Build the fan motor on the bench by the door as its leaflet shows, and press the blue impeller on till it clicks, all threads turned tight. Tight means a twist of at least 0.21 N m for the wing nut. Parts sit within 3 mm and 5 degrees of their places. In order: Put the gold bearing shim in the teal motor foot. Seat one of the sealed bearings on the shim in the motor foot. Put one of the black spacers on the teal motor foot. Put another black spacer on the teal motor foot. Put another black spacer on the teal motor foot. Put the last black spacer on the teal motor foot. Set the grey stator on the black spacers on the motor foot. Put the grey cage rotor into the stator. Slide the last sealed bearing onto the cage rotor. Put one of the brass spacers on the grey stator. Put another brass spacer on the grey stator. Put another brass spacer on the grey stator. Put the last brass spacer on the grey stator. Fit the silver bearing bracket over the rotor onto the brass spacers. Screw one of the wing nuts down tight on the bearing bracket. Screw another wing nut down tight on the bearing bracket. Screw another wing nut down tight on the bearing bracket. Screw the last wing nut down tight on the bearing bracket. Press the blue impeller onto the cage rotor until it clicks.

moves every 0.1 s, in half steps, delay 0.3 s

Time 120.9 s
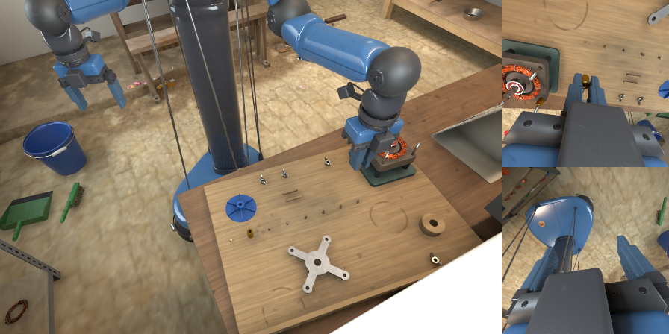C552 R400620400500600500400500499094e415569478 L560629352500600500404499472013e521580422

L543494519
L521498509
hold
L500500500
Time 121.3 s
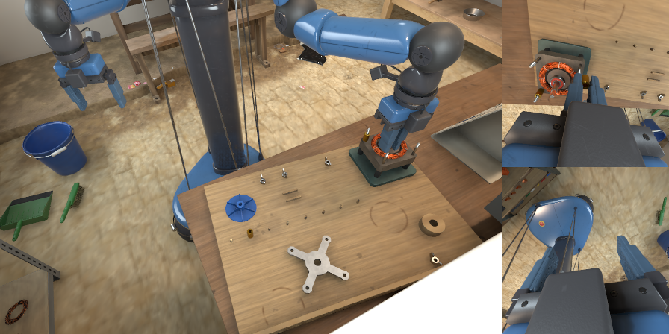C552 R400620400500600500400500499094e415569478 L573626358500600500404500472013e525580421

hold
L500502500
L500510500
L500518500
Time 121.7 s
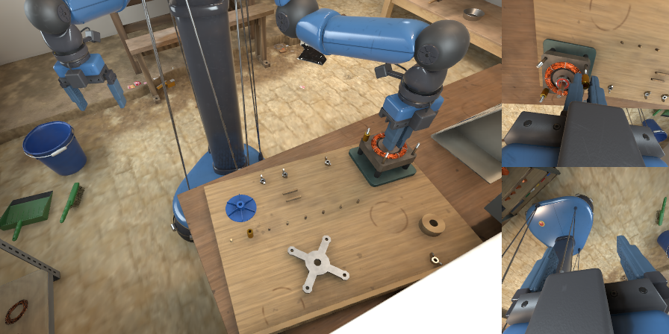C552 R400620400500600500400500499094e415569478 L575626359500600500404500472013e525579421

L500522500
L499524502
L500532500
L500540500
